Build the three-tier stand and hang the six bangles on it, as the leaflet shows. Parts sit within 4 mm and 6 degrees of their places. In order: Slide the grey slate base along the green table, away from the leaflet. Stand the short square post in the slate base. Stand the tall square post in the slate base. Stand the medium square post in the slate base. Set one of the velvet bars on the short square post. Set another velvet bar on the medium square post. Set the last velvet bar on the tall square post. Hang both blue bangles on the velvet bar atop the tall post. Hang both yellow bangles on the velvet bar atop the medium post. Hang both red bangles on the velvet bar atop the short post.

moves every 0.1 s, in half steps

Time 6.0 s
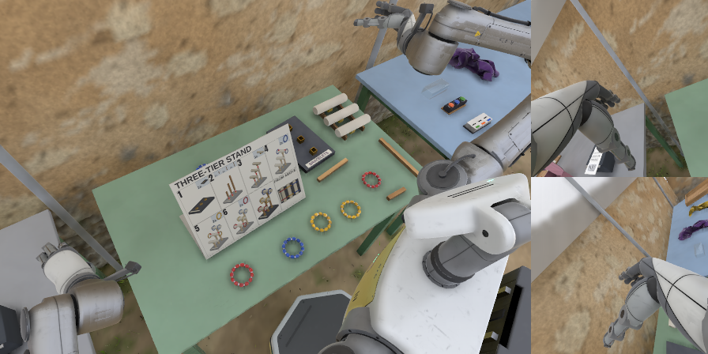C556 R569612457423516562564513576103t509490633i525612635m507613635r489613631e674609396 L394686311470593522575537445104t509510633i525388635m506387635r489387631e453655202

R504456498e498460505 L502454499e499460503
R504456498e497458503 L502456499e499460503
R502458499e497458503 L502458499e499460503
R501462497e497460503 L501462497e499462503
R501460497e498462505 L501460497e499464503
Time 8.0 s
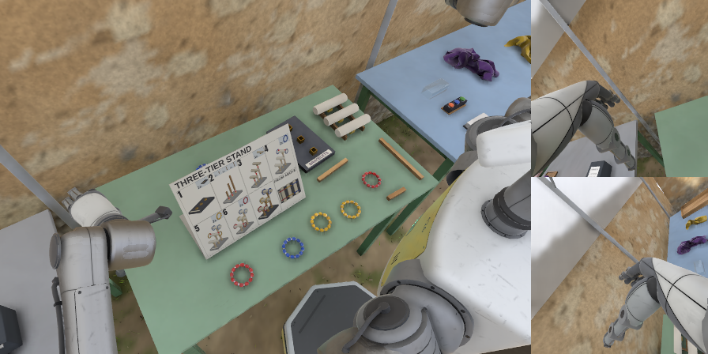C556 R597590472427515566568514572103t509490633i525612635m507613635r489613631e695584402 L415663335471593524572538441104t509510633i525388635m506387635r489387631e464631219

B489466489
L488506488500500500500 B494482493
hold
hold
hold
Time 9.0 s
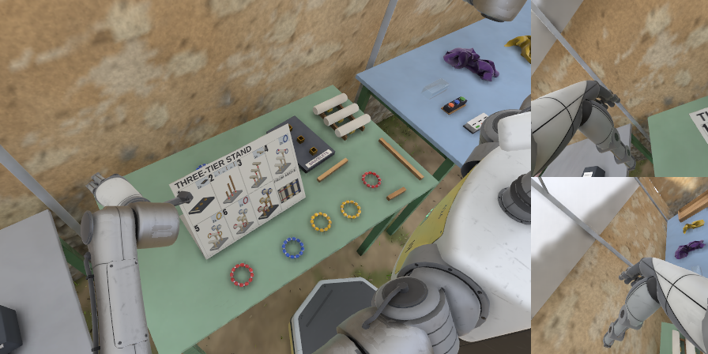C556 R605590475428515567569513571103t509490633i525612635m507613635r489613631e706584406 L420663341471593524571537440104t509510633i525388635m506387635r489387631e471631228

hold
R498498496
R496504502499498498500t501503501i500496501m500496500r500496500
R486512509499496494500t501507501i500493501m500493500r500493500
R466522516499494489500t502510501i500491500m500490500r500490500
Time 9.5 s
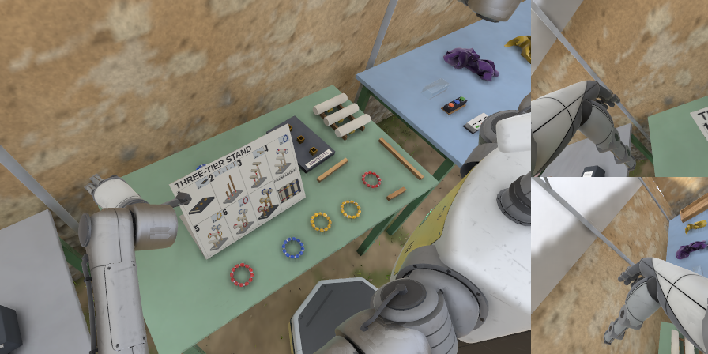C556 R602591475427517566568512572099t509493634i525608636m506609635r489609631e704584408 L420664340471593524571537440104t509510633i525388635m506387635r489387631e471631228

R447534523497492484500t502510500i500490499m500489500r500490500
R434546528497488479500t501509499i500490499m500489500r500489500
R427554532495486476500t501509500i500490500m500489500r500489500
R427560532495486474500t502509500i500490500m500490500r500489500
R430562530497484475500t502510500i500490500m500490500r500490500
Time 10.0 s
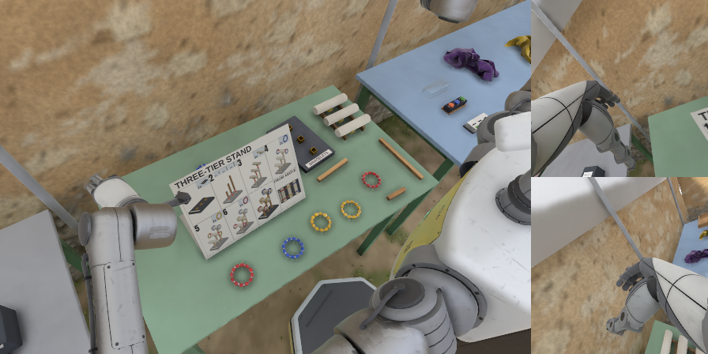C556 R582607484426537556560500580063t512510634i525589635m506590635r489590631e691592429 L420664341471593524571537440104t509510633i525388635m506387635r489387631e471631228

R432566529496484473500t502510500i500495500m500494500r500495500
R433568527495482471500t501503500i500495500m500495500r500495500
R437572525495482471500t500503500i500496500m500496500r500496500
R439574521497480470500t500499500i500500501m500499500
R444574517498480472500t500507500i500497500m500498500
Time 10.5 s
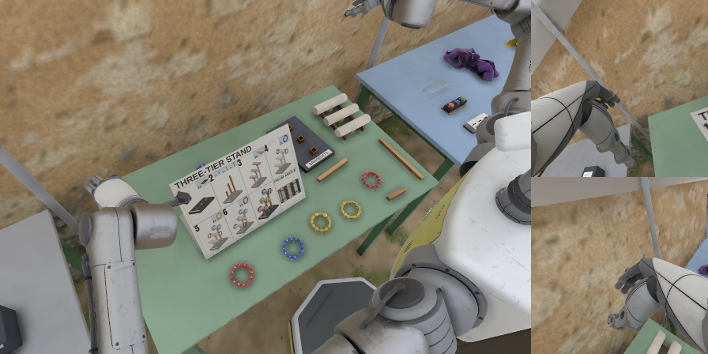C556 R564627491430558541544489589050t513517634i525584636m506583635r489583631e676605445 L420664341471593524571537440104t509510633i525388635m506387635r489387631e471630227

R451576514498480472500t500501500i500498500e453534531
R459576510497478470500t500501500m500499500
R463574506497478470500t500499500
R467578500496478473500t500501500
R470580496496478473500
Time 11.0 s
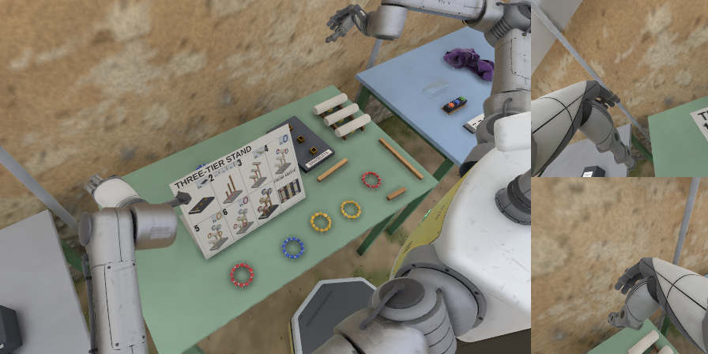C556 R553650492442577526521483596046t513519634i525581636m506582635r489583631e666614451 L420664341471593524571537440104t509510633i525388635m506387635r489387631e471630227

R475580494498476472500
R478578490499476474500
R481580487499476474500
R481580482497476475500
R483582482498476477500
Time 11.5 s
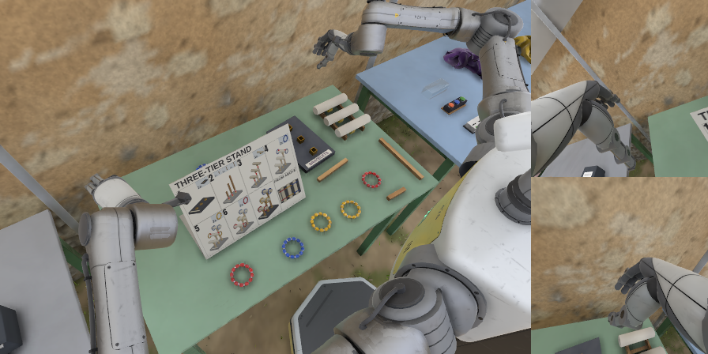C556 R548673489458590513495483598045t514520634i525581636m506582635r489583631e658622455 L420664341471593524571537440104t509510633i525388635m506387635r489387631e471630227

R484582479498476477500
R484584474498476477500
R485588472499476478500
R486590469499474478500
R486590465499474478500
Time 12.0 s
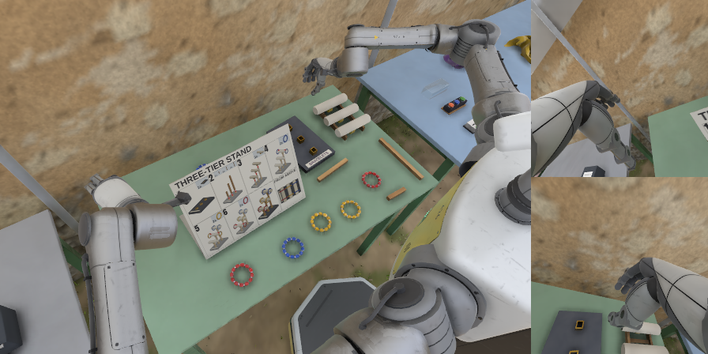C556 R544697481477597504468488594045t514520634i525581636m506582635r489583631e651631457 L420664341471593524571537440104t509510633i525388635m506387635r489387631e471630227

R485590463500474480500
R487592462500474480500
R490590459501474482500
R493588457501476482500
R496584458500478485500
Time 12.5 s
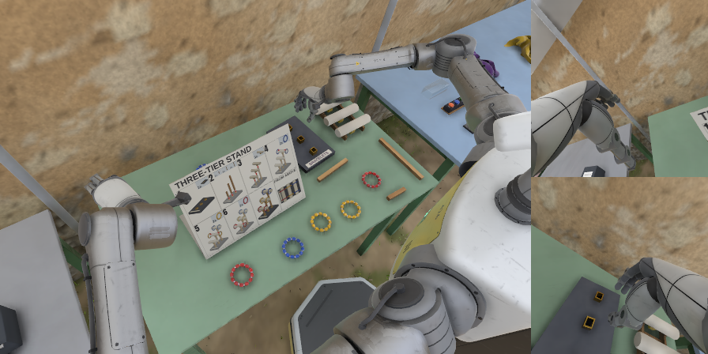C556 R541722471494600501446496584045t514520634i525581636m506582635r489583631e642642457 L420664341471593524571537440104t509510633i525388635m506387635r489387631e471630227

R499580465499480487500
R501570473498486492500
R501556482500492496500
R502536490501496497500
R503522497
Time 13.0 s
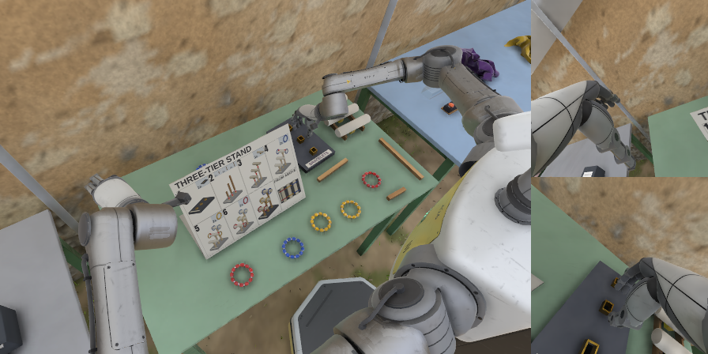C556 R541738466500600500438500578045t514520634i525581636m506582635r489583631e637651456 L420664341471593524571537440104t509510633i525388635m506387635r489387631e471630227

R503508501
hold
R502498499
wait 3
R504498498
R504496498
hold
hold
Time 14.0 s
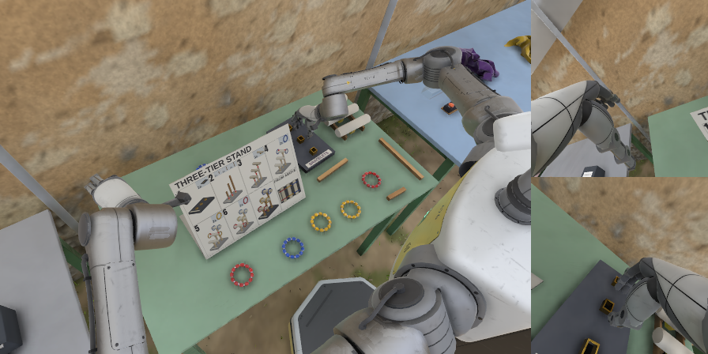C556 R541738466500600500438500578045t514520634i525581636m506582635r489583631e637652456 L420664340471593524571537440104t509510633i525388635m506387635r489387631e471630227

hold
R502506499
R502516499
R501526497
R498532496
R499530498
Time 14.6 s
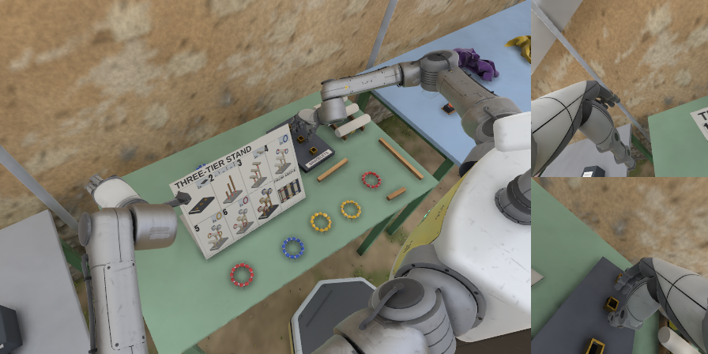C556 R541744465500600500438500578045t514520634i525581636m506582635r489583631e636655455 L420664340471593524571537440104t509510633i525388635m506387635r489387631e471630227

R502524499
R504516498
R504508498
R502502499
hold
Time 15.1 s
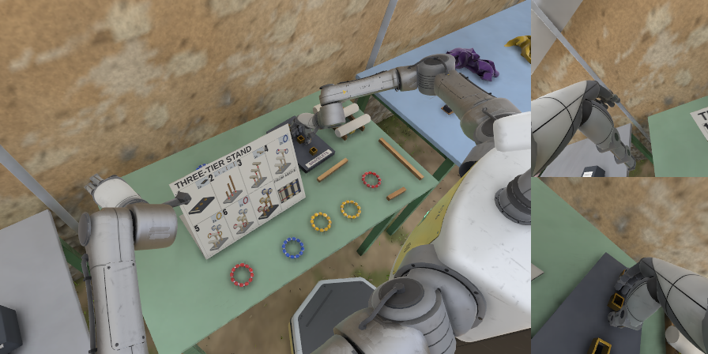C556 R541748465500600500438500578045t514520634i525581636m506582635r489583631e635657454 L420664340471593524571537440104t509510633i525388635m506387635r489387631e471630227

hold
Rt500502500i500498500m500498500r500498500
R502498499499498503500t501505500i500495500m500495500r500495500
Ri500495500m500495500r500495500
Rt501504500i500495500m500495500r500495500
Rt501504500i500495500m500495500r500495500
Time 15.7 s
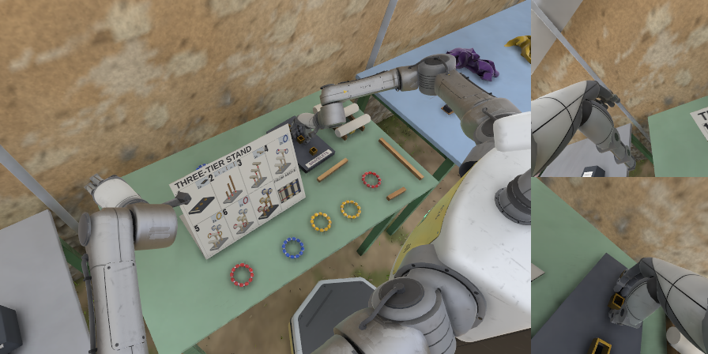C556 R541748465499600500437500578034t514525634i525575636m506576635r489576631e635657454 L420664340471593524571537440104t509510633i525388635m506387635r489387631e471630227

Rt501504500i500495500m500495500r500495500
Rt501504500i500495500m500495500r500495500
Rt501504500i500495500m500495500r500495500
Rt501504500i500494500m500495500r500495500
Rt500499500i500494500m500495500r500495500
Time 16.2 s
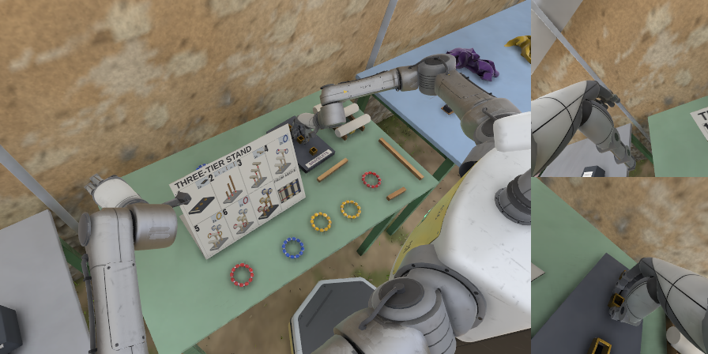C556 R541748465499600500437500578021t515529634i525567636m506568635r489568631e635657454 L420664340471593524571537440104t509510633i525388635m506387635r489387631e471630227

Ri500494500m500495500r500495500
Ri500499500m500495500r500495500
Rt500502500i500498499m500499500r500495500
Rt501514497i499492497m500497498r500495500
R503498501t503526492i498485494m500494496r500496500
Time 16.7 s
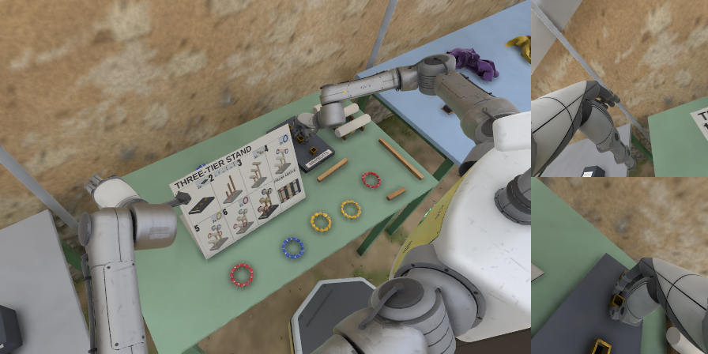C556 R541748466499600500437500578018t515530634i525564636m506565635r489560632e635657454 L420664341471593524571537440104t509510633i525388635m506387635r489387631e471630227

R503498505t504533487i497481492m500490495
R502498514t503532488
R502498523t503532488i497481493
R502500537502502499500t503533488m499492497
R502500547t504535487i498484494m499494498
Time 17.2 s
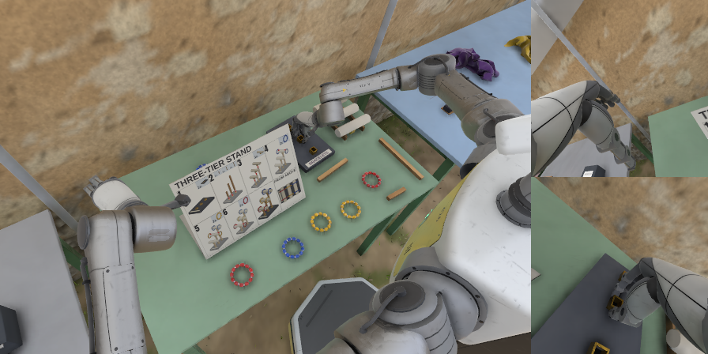C556 R540748468500600499438501578017t514526635i524559634m506560633r489559631e635657454 L420664339471593524571538440104t509510633i525388635m506387635r489387631e471630227

R505502553t504537487i498485494m499495498
R505502557t505538486i498487494
R504502560t505540486
R504502560t505541486
R502500556t505541486
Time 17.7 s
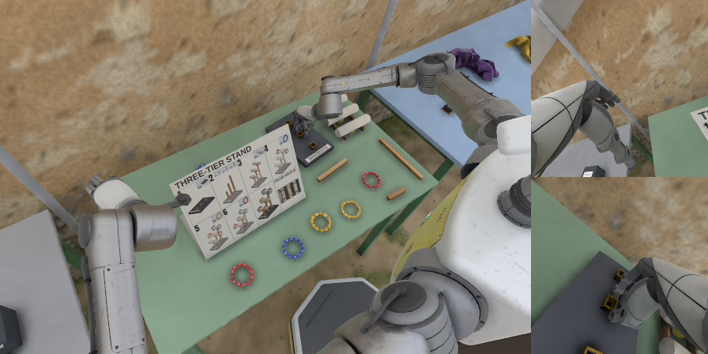C556 R541748478501600499439501579000t517538632i523550631m506556632r489559631e634656454 L420663340471593524571538440104t509510633i525388635m506387635r489387631e471631228

R498500554t505542486i498492496
R499502531t502522491i498490496m500497499r500497500
R503496521t501520492
R504496514t499494504i501506503m501504504
R503498507t499497503i500502502m501502504r500499500
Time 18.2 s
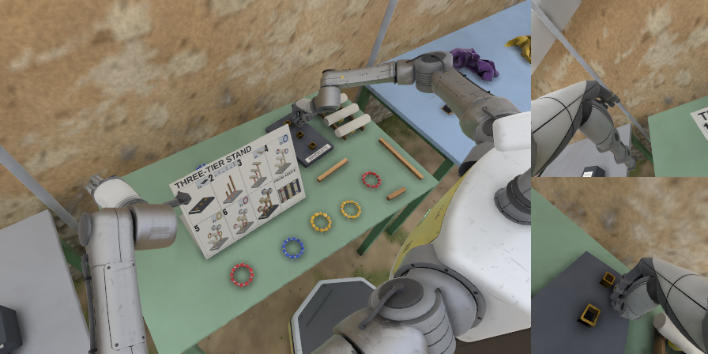C556 R540749486500600500438500578000t517543633i525555634m506556634r489556631e632655455 L420663340471593524571538440104t509510633i525388635m506387635r489387631e471630227

R502500504t500499503i500501502
Rt500502501i500498501m500498501
Rt501504500
R502500499t501512496i499494498m500496499
Rt503524490i497487494m499493496
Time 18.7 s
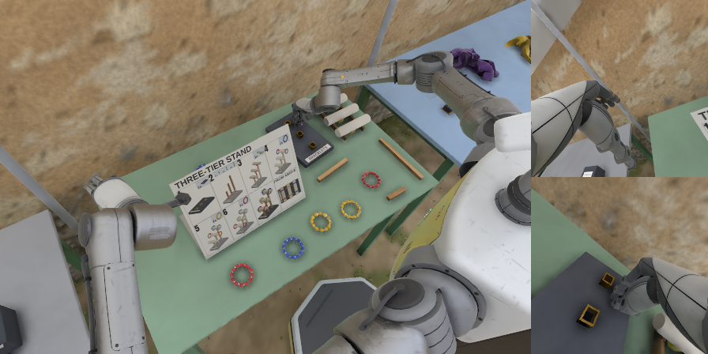C556 R540748486500600500438500578000t517544634i525555636m507555635r489556632e632655455 L420664340471593524571537440104t509510633i525388635m506387635r489387631e471630227

Rt504532484i496482491m499491495
R502498499t504530485
Rt503529485
Rt506527486
R502496499t504519490i499487494m500500499r500503500
R502492499t500497498i502505499m501511501r500508500
